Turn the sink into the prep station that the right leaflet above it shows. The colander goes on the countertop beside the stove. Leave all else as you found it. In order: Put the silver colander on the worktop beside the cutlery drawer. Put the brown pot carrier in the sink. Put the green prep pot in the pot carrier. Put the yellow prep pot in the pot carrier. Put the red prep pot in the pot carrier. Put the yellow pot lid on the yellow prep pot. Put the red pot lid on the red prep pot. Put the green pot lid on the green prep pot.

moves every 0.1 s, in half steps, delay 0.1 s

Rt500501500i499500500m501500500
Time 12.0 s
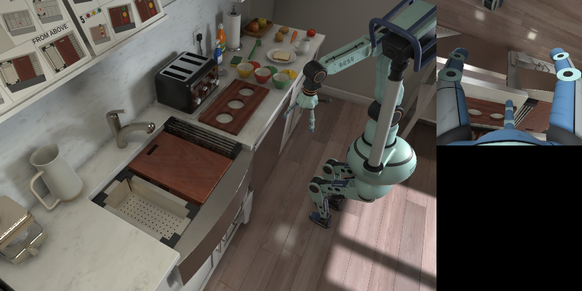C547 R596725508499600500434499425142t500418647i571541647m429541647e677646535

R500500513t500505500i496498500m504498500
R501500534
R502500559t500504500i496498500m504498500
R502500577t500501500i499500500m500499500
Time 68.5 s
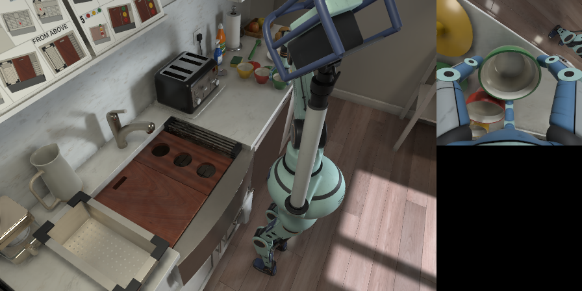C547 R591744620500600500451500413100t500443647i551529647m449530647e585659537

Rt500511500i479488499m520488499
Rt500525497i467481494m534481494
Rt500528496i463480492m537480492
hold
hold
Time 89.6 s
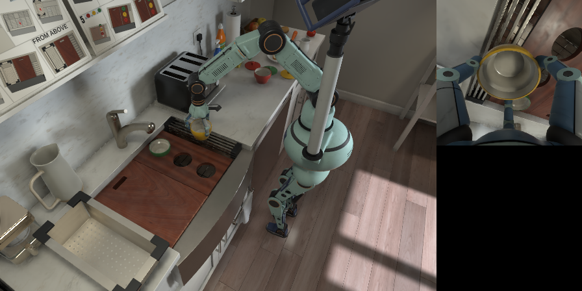C547 R471738502501600500450501414097t500442647i549527647m450526647e545632512

R429514417499498502500
R430512423
R436510432
R450508447i464479492m536480492
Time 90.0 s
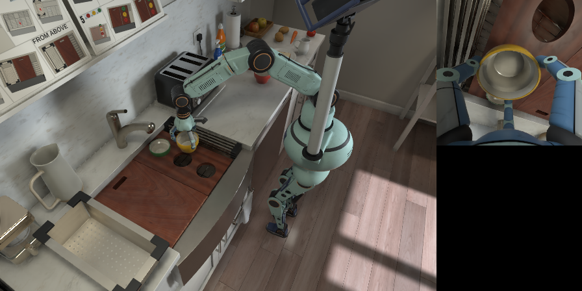C547 R456740485501600500450501413097t500442647i549527647m450526647e535647503

R463506462499498502500
R481504482
R493500495
hold
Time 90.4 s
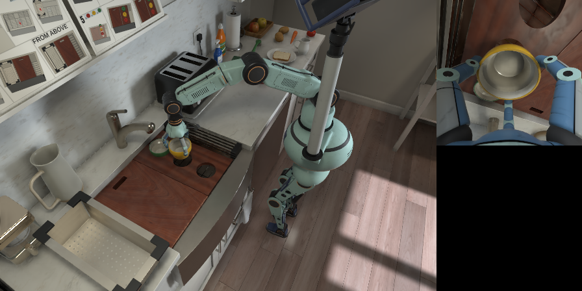C547 R451742480500600500451500413097t500442647i549527647m450526647e532654500

hold
R500500500
hold
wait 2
R501520498
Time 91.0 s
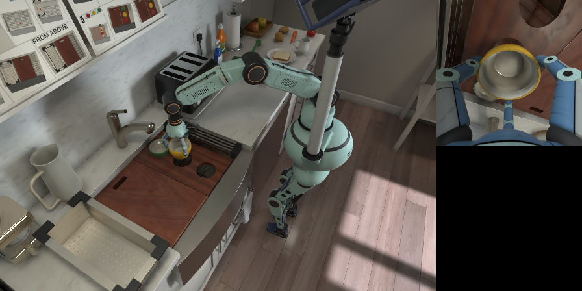C547 R451742480500600500451500413097t500442647i549527647m450526647e532654500

R503546500
R503562500i465478492
R503564500
R500556500
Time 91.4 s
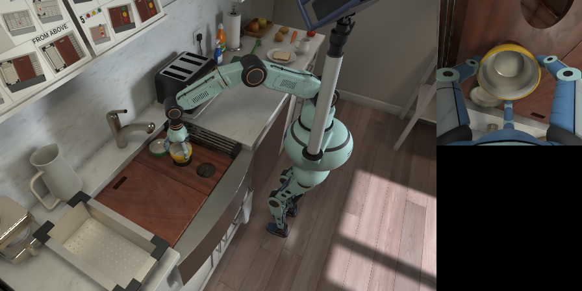C547 R452752480500600500451500413097t500442647i550527647m451526647e530659499

R500546500
R500536500
R502528501
R500514500
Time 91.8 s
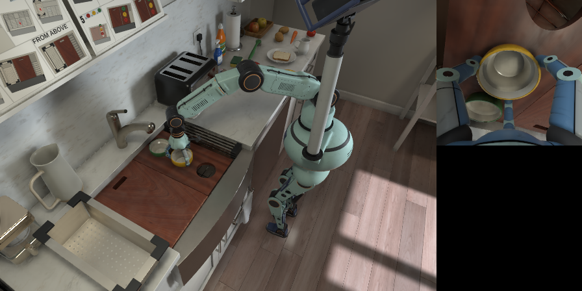C547 R451762480500600500451500413097t500442647i550526647m451526647e528663499

R500504500
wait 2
Rt500514499i481489498m518490498
Rt500501500i500500501m500500501
R500502500t500498500i502501500m498501500
Rt500496500i503502500m497502500
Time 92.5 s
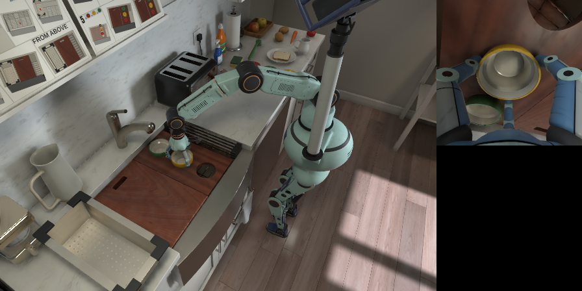C547 R451762480500600500451500413100t500441647i551527647m450527647e528663499

R500500500t500490500i508505500m492505500
R500494500t500488500i511508500m489508500
R500472500t500493500i507506500m492506500
R500448500
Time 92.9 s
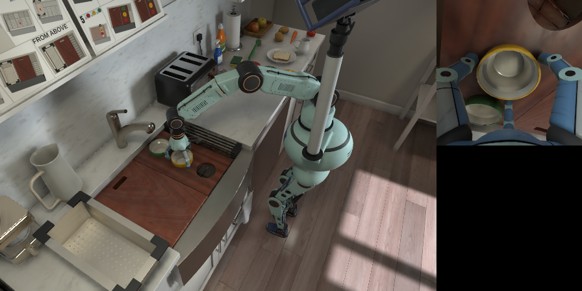C547 R451761480500600500451500413122t500430647i560533647m440533647e528662499

R500422500m500501500
R505406503
R521410522
R542424545
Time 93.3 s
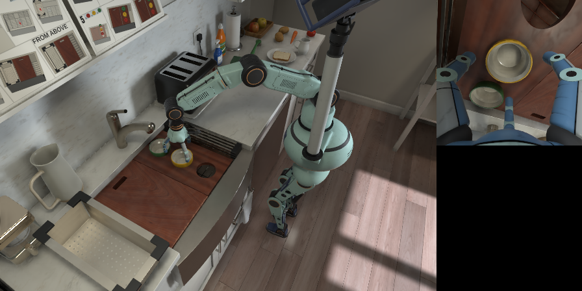C547 R452744480499600500451500413124t500430647i561535647m439535647e533651501

R560452565
R570478577
R574490582
R573490584
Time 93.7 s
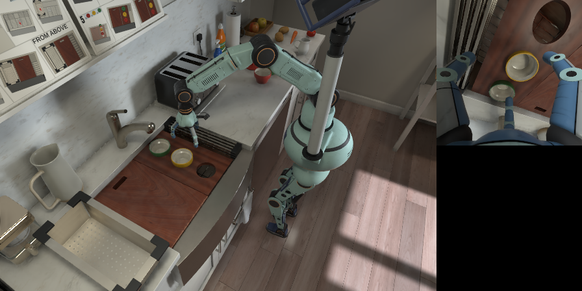C547 R466735495499600500451499413124t500430647i561535647m439535647e544633510

R572490586
R569490589
R565490591
R564490590
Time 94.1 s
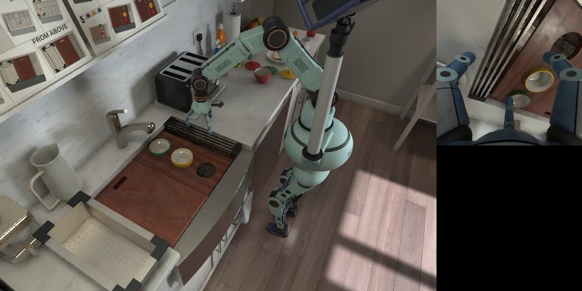C547 R481733514499600500451499413124t500430647i561535647m439535647e555623519

R563492591
R563492591
R561490593
R561490593
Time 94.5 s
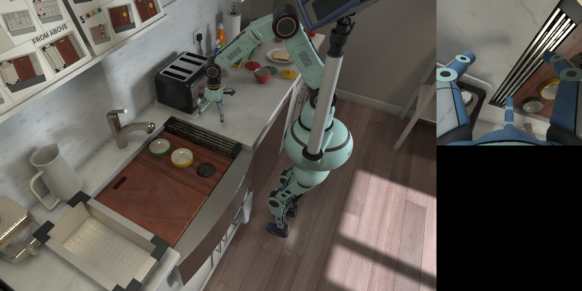C547 R495732534499600500451499413124t500430647i561535647m439535647e565617526

R561492590
R558492591
R560490595
R561490593
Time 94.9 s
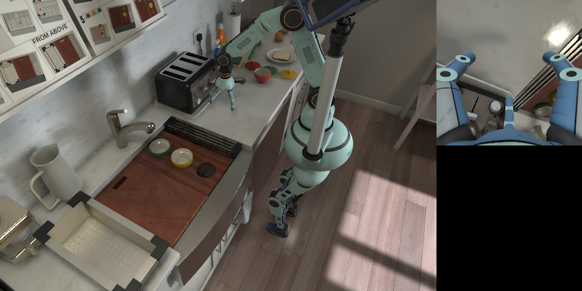C547 R508730554499600500451499413124t500430647i561535647m439535647e574613533

R561490590
R560492592
R560492592
R560492592
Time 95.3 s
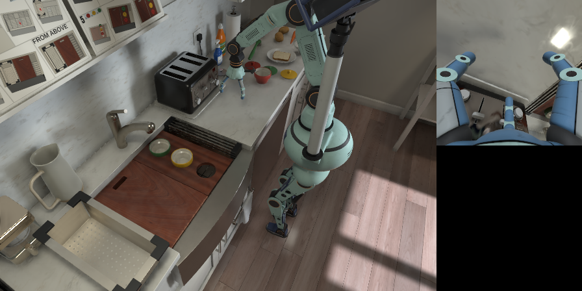C547 R522728574499600500451499413124t500430647i561535647m439535647e580611538

R561490593
R560490595
R560492595
R559494593
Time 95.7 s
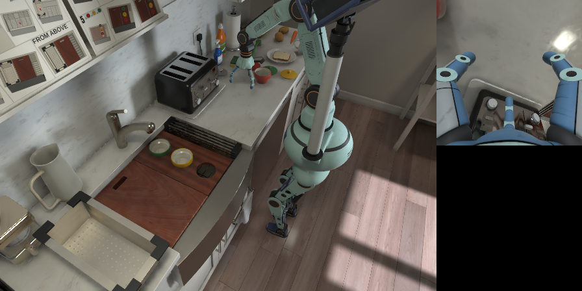C547 R535726594499600500451500413124t500430647i561535647m439535647e584612545

R560494595
R561496593500500500500
R561496593
R560498595
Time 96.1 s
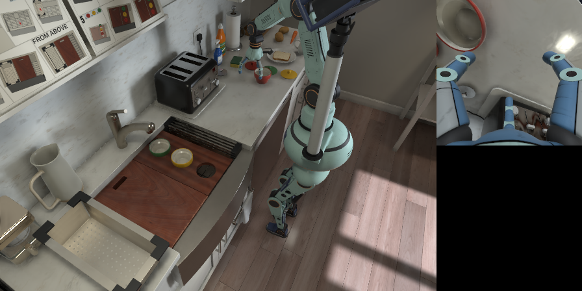C547 R549724614499600499451499413124t500430647i561535647m439535647e587615554

R557500589
R552500579
R540500561
R529500545
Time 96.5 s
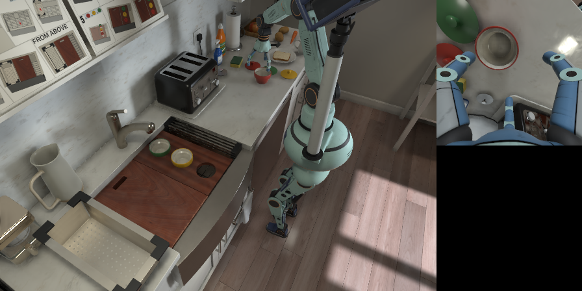C547 R561724632499600499451499413124t500430647i561535647m439535647e590619564

R514500522
R505500506
R500500500
hold
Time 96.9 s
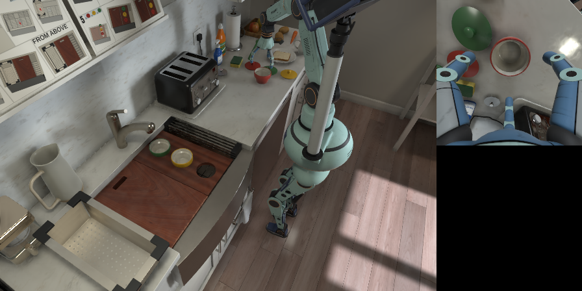C547 R564724636500600500451500413124t500430647i561535647m439535647e590620565

hold
hold
R500518497t500503500i497499500m502499500
R501538496t500513501i484491502m515492502
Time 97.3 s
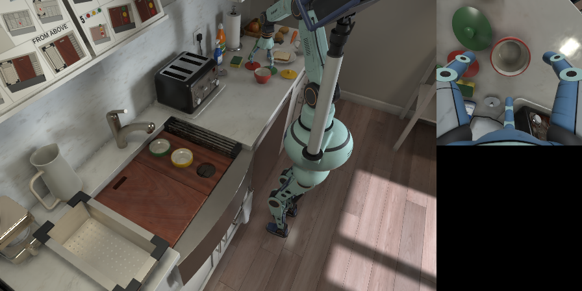C547 R564725636500600500451500413123t500430647i560534647m439535647e590620566

R501552496t500503501i496498501m503498501
R500558497t500513501i484491501m516491501
R500556497t500496499i506503498m495503498
R500548497t500502499i495497499m505497499
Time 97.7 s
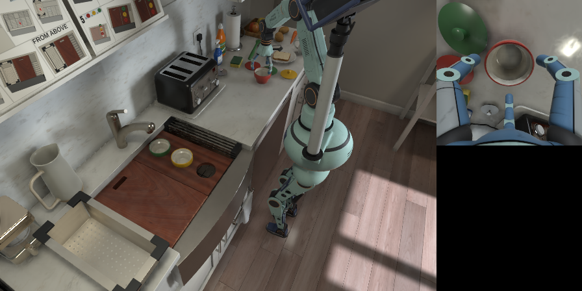C547 R564737635500600500451500413098t500441648i548528648m451528648e588624570

R501540498t500493498i509506498m491505498
R500530500t500496499i506504499
R500518500i508504499
Ri503502500
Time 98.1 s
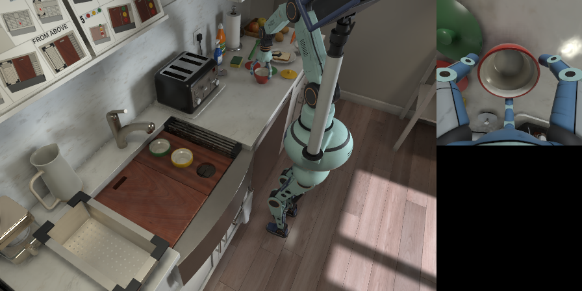C547 R564744635500600500451500413115t500434646i557533647m444533647e587626573

hold
hold
Rt500509500i495497500m505497500
Rt500514500i490494500m511494500
Ri490494500m511494500
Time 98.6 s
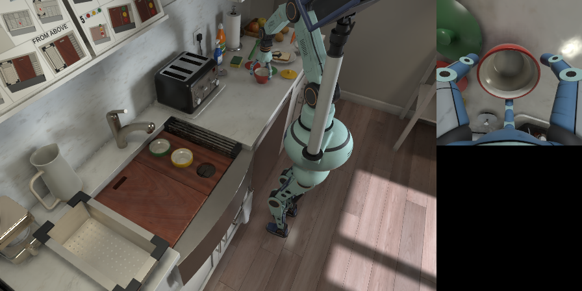C547 R564744635500600500451500413105t500441647i553531647m447531647e587626573

Rt500495500i490494500m511494500
Rt500498500i493496500m507496500
Rt500512500i479488499m521488499
Rt500527498i466481494m534481493
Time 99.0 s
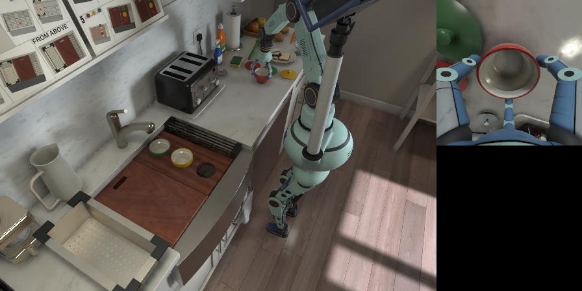C547 R564744635500600500451500413099t500440647i550528647m451527647e587626573

Rt500528497i462479492m537480491
hold
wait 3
R500474500
R497448498
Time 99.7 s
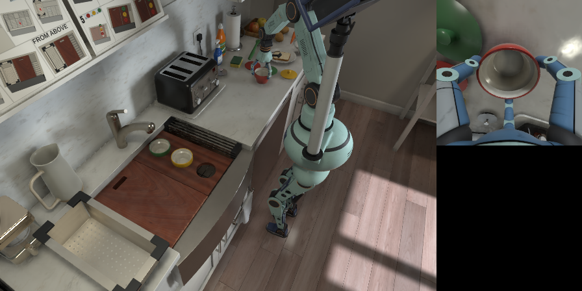C547 R564744635500600500451500413097t500442647i549528647m452527647e587625572

R489432477
R478432452
R465456426
R455486409
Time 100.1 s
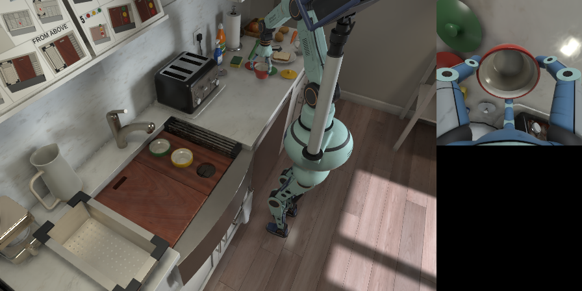C547 R560730628499600501451500413097t500442647i549527647m452527647e588618561

R452500402
R453502400
R453502397498500499500
R452504399
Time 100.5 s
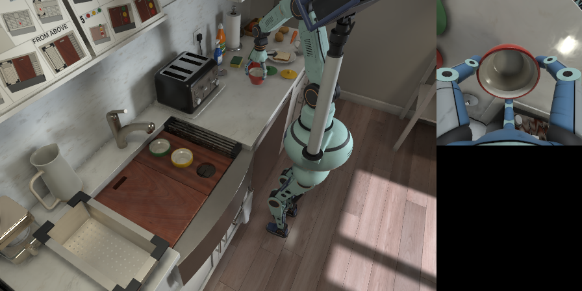C547 R550730607500600501451500413097t500442647i549528647m452527647e587613549

R452506402
R453506400
R453506400
R452506399
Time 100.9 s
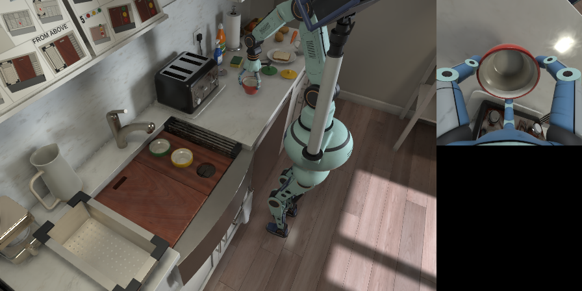C547 R539731585500600501451501413097t500442647i549528647m452527647e585610540

R452508399
R450508401
R450508401
R452508399
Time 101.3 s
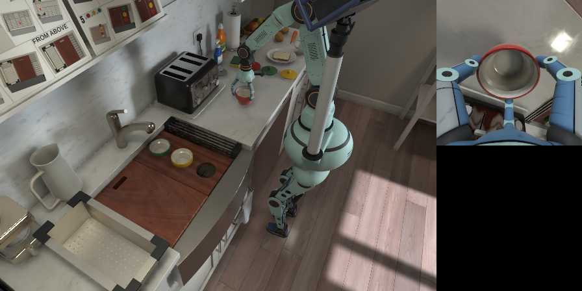C547 R529733563500600500451501413097t500442647i549528647m452527647e582610533

R452506402
R450506398499500502500
R450508401
R450508398
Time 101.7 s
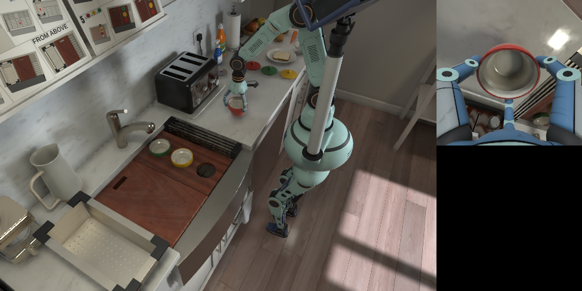C547 R518735541500600501451501413097t500442647i549528647m452527647e576611527

R450508401
R450508398
R449508400
R449508400
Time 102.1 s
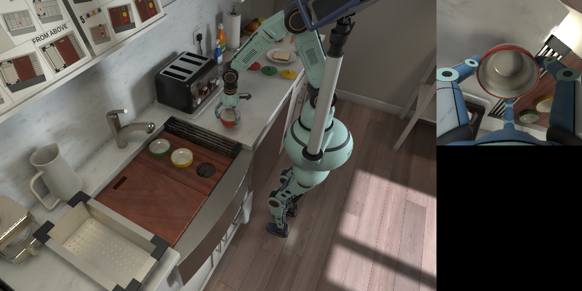C547 R508737520500600500451500413097t500442647i549528647m452527647e568614519

R450510401
R450508401
R450508398
R450508398
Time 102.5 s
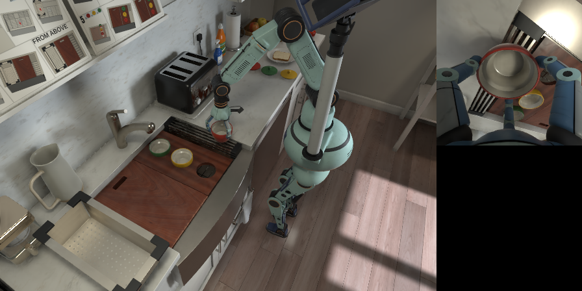C547 R497738498500600500451500413097t500442647i549528647m452527647e560620510

R452510399500500500500
R450508401
R453508405
R457508413
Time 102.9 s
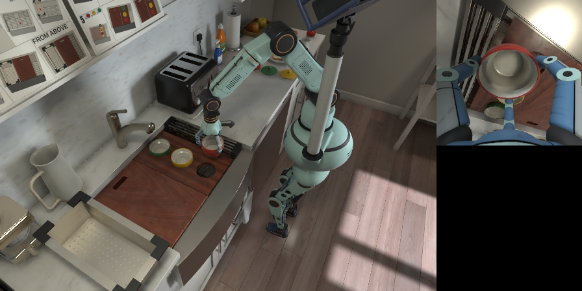C547 R487740476501600501451501413097t500442647i549528647m452527647e551629499

R467506432
R478504452
R489500477
hold
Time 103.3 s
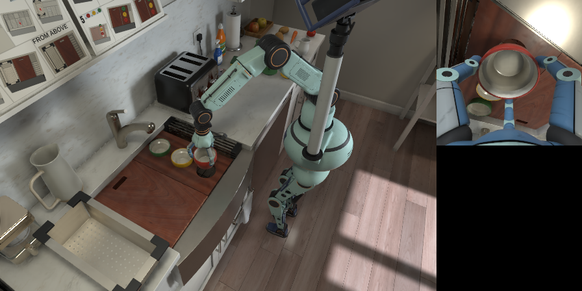C547 R480742463501600501451501413097t500442647i549528647m452527647e547634493

R500498500499500502500
hold
hold
R502522501
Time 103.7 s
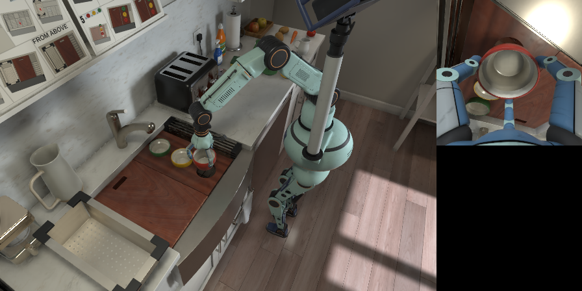C547 R480741463500600500451500413097t500442647i549528647m452527647e548634493

R504546501
R504560501
R502562501
R502556501
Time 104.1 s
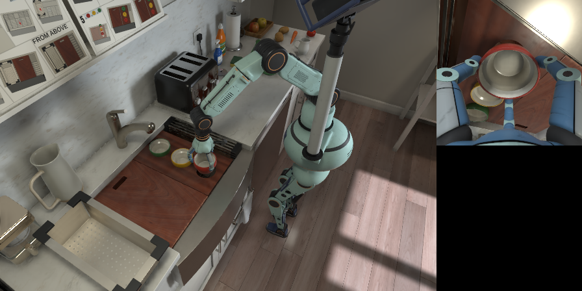C547 R481751463500600500451500413097t500442647i549528647m452527647e544639491

R500544500
R500536500
R502528501
R500514500
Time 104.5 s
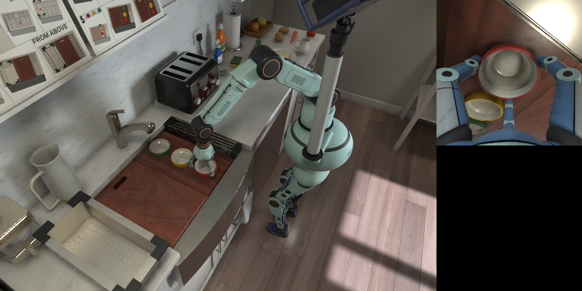C547 R481761463500600500451500413097t500442647i549528647m452527647e541643490

hold
R500502500
hold
Rt500520499i472485495m528486495
Rt500507500i490495500m510495500
Rt500499500i501500500m499500500
R500500500t500497500i503501500m497501500
R500498500t500495500i504502500m496502500
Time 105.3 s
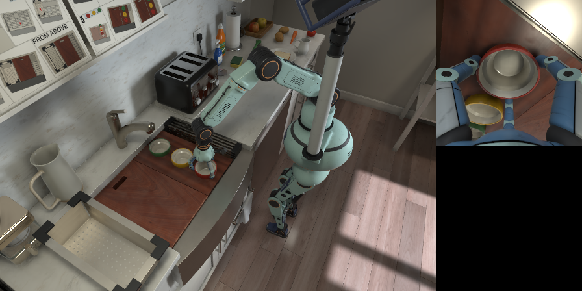C547 R481762463500600500451500413100t500440647i551528647m451528647e541644490

Rt500492500i508505500m491506500
R500494500t500495500i506505500
R500478500t500498500i503503500m495504500
R500462500t500501500m499501500
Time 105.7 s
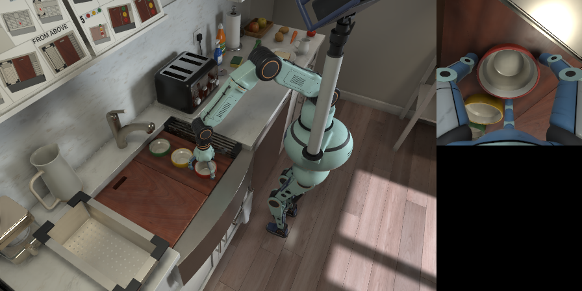C547 R481761463500600500451500413117t500433647i557533647m443533647e542642491

R500456500
R500464500
R498480499
R500494500
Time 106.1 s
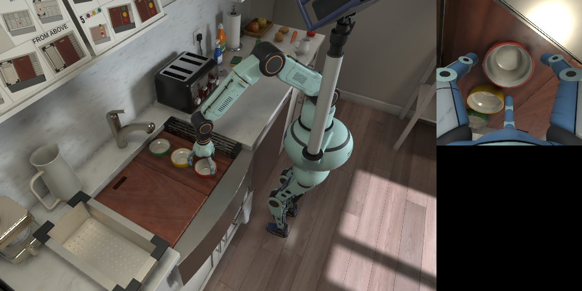C547 R481753463500600500451500413117t500434647i557533647m442533647e544639492

hold
hold
R500474500t500506500i495497500m505497500
R502448501t500512500i490494500m510494500
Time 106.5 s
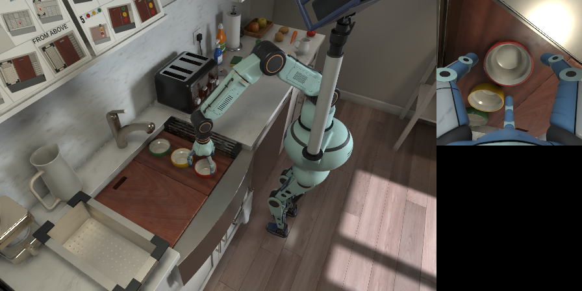C547 R481750463500600500451500413115t500435647i557532647m443533647e545637492

R511430515i490494500m510494500
R525428537t500507500i490494500m510494500
R542448565t500504500i490494500m510494500
R554476583t500503500i490494500m510494500
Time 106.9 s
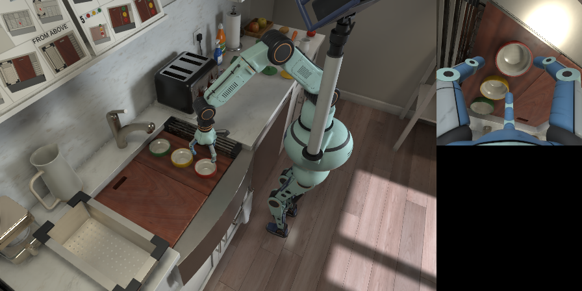C547 R486737471499600500451499413088t500446647i544525647m455525647e553627498

R561490590t500505500i490494500m510494500
R563492591t500507500i489494500m511494500
R563492591t500511500i489494500m511494500
R563494594t500512500i495498500m506497500
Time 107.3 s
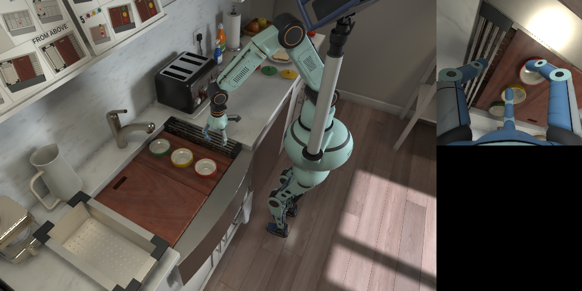C547 R499735490499600500451499413064t500454647i532518647m468518647e564617509

R563494591t500512500i495497500m505497500
R561492590t500502500m502499500
R561492590t500506498i488493496m512493496
R563492591t500505500i499499500m501499500
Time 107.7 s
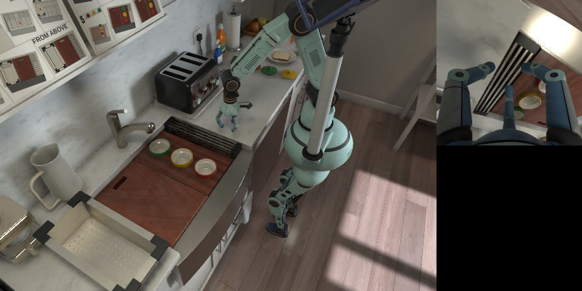C547 R513733510499600499451499413048t500463646i526515646m474515646e575611517

R561492593501500498500t500509498i492495497m508495497
R561494593t500502501i504503502m496503502
R561494590t500500501
R561492593t500499501
